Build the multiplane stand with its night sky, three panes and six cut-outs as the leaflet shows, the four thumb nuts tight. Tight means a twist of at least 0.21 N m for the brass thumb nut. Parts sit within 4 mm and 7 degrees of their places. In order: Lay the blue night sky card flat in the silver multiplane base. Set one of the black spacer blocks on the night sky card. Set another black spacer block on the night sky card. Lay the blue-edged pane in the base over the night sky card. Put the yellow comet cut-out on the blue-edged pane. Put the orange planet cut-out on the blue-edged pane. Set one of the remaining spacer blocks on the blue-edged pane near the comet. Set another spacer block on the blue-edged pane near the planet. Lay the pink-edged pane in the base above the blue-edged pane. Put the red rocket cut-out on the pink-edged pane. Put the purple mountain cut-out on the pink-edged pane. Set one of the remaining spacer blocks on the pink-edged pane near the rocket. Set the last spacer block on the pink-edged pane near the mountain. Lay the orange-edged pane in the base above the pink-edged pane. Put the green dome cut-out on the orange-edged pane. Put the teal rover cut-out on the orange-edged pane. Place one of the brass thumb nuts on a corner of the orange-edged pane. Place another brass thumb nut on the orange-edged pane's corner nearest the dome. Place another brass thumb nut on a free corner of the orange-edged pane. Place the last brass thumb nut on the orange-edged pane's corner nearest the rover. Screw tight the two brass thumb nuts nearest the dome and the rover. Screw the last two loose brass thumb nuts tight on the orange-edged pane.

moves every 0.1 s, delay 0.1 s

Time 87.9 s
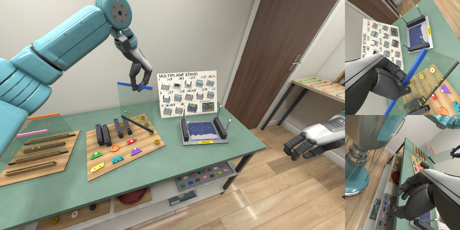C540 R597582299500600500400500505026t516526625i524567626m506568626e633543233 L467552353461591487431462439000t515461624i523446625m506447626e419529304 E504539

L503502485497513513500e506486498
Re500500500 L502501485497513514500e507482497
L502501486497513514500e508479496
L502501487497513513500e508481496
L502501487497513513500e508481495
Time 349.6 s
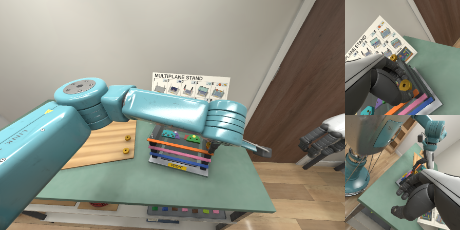C540 R597569294500600500400500505026t516526625i524567626m506568626e633542230 L532585311500600500473500404023t516473624i524435625m507435625e454538305 E504539

L499501500500501500500
L499501500500508500500
L499502501500518501500
L499502501500531501500
L499502501499541500500e467504503
L498502501499544500500
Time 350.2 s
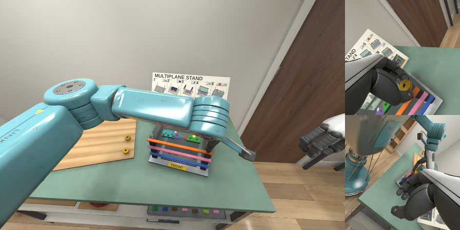C540 R597569294500600500400500505026t516526625i524567626m506568626e633542231 L532585311500600500442500418022t516473624i524435626m507435625e448539306 E504539

L498502501500539500500
L499502501500524499500
hold
L499502501500502500500
hold
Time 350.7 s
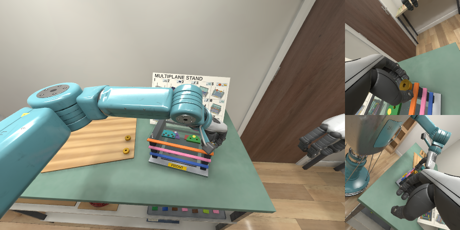C540 R597570294500600500400500505026t516526625i524567626m506568626e634542231 L532586311501600500412501452022t516472624i524435626m507435625e438541307 E504539

hold
Lt499491498i499505499m500504499
Lt500497499i500502499m500501499
Lt500501500i500499500m500499500
Lt500501500i500499500m500499500
Lt500502500i500498500m500498500
Lt500502500i500498500m500497500
Lt500506500i499493500m500494500
